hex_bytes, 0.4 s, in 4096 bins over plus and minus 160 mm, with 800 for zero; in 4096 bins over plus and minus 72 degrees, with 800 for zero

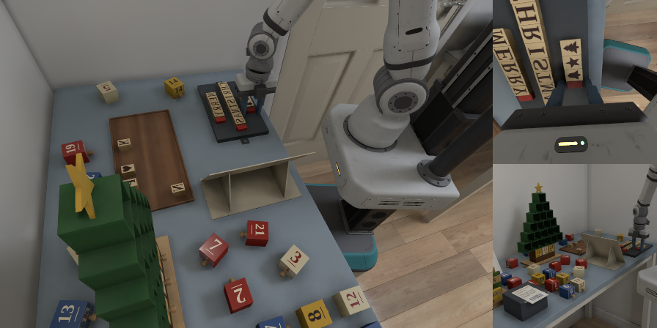R 81 573 652, -1 100 0, 95 0 32, 40. Base. Camera 601, 9 79 60, 99 -11 0

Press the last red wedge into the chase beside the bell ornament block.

8037FB639800800800A37800800800
